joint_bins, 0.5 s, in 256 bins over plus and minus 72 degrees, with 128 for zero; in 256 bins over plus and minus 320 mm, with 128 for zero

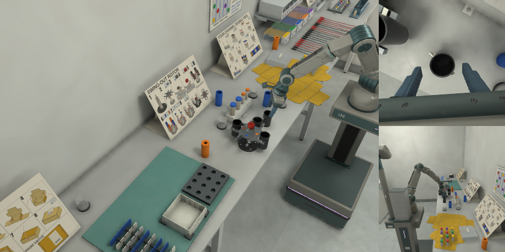R joints 20 35 -34 110 31 31 -15, 416 -383 908, 11 -18 -98, -84 -55 1, 70. Torso joints 512. Base. Camera 1759 77 2083, -58 -43 -69, -59 81 -1

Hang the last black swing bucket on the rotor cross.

132 133 132 127 131 124 125 162 128 128 128 128
